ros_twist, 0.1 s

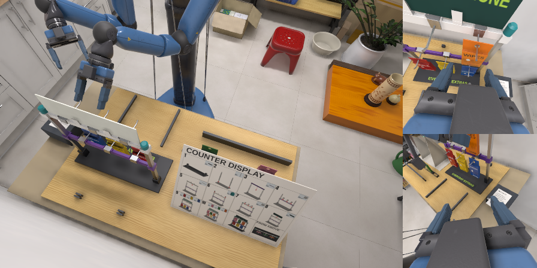R 416 -313 1112, 66 51 -56, 61 -79 0, 94. L 602 -154 1143, 79 -14 -60, -17 -99 0, 75. Base. Camera 985 257 1763, -48 -4 -88, -18 98 5

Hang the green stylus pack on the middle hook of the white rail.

right_twist: {linear: {x: 0.000, y: 0.000, z: 0.000}, angular: {x: 0.00, y: 0.00, z: 0.00}}
right_gripper: {position: 0.094}
left_twist: {linear: {x: -0.033, y: 0.174, z: -0.069}, angular: {x: 0.00, y: 0.00, z: 0.00}}
left_gripper: {position: 0.073}
cmd_vel: {linear: {x: 0.000, y: 0.000}, angular: {z: 0.00}}
